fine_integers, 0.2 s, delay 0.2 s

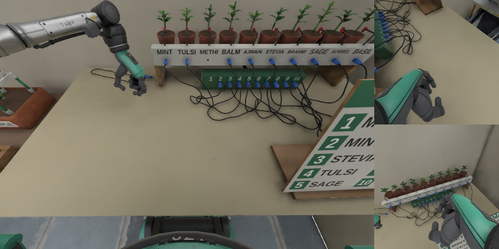R 365 -289 426, 21 62 -76, 83 -52 -20, 14, tips 17 26 106, 17 68 108, 6 43 74, -10 41 66, -22 39 60. L 537 216 85, -30 43 -85, 12 90 41, 14, tips 17 -26 106, 17 -68 107, 6 -43 74, -10 -40 66, -22 -39 60. Base. Head 0 43. Camera 171 0 409, 57 0 -82, 0 -100 0
36506,-28928,42590,-22842,-11594,-6737,1432,1678,2619,10598,1748,6767,10801,610,4334,7421,-954,4070,6586,-2151,3928,5987,53705,21630,8539,-733,-27478,-6249,1421,1704,-2636,10600,1719,-6764,10731,619,-4349,7450,-975,-4009,6632,-2156,-3912,6007,0,0,0,11,7495

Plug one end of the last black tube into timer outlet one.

36505,-28905,42592,-22840,-11594,-6737,1437,1681,2666,10531,1661,6760,10777,608,4336,7433,-960,3998,6544,-2138,3927,5997,55276,22959,7684,2962,-26755,-4268,1422,1707,-2628,10601,1666,-6767,10728,614,-4352,7462,-1059,-4011,6589,-2137,-3914,6015,2,-6,-2,3,7489
